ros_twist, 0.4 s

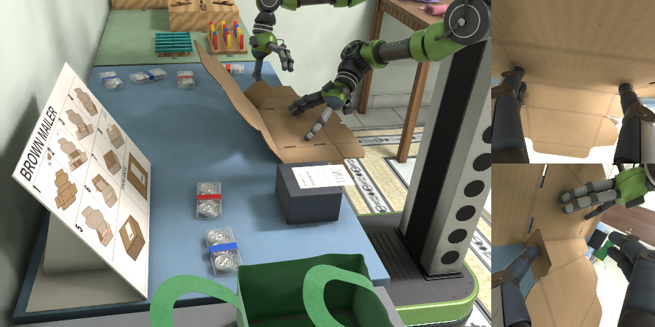R 454 -105 902, -16 80 -58, -52 43 74, 97, tips 0 -58 145, 12 56 146, -12 56 146. L 396 20 820, 73 -2 -68, -3 100 -6, 126, tips 0 75 145, 12 -74 147, -12 -74 147. Base. Camera 722 1138 1416, -13 -83 -54, -99 14 2

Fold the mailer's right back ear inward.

right_twist: {linear: {x: 0.025, y: 0.124, z: -0.026}, angular: {x: 0.00, y: 0.00, z: 0.00}}
right_gripper: {position: 0.094}
right_thumb: {thumb_x: 0.000, thumb_y: 0.003, thumb_z: -0.001}
right_index: {index_x: 0.000, index_y: 0.000, index_z: 0.000}
right_middle: {middle_x: 0.000, middle_y: 0.000, middle_z: 0.000}
left_twist: {linear: {x: 0.000, y: 0.000, z: 0.000}, angular: {x: 0.00, y: 0.00, z: 0.00}}
left_gripper: {position: 0.117}
left_thumb: {thumb_x: 0.000, thumb_y: 0.000, thumb_z: 0.000}
left_index: {index_x: 0.000, index_y: -0.002, index_z: -0.003}
left_middle: {middle_x: 0.000, middle_y: 0.000, middle_z: 0.000}
cmd_vel: {linear: {x: 0.000, y: 0.000}, angular: {z: 0.000}}
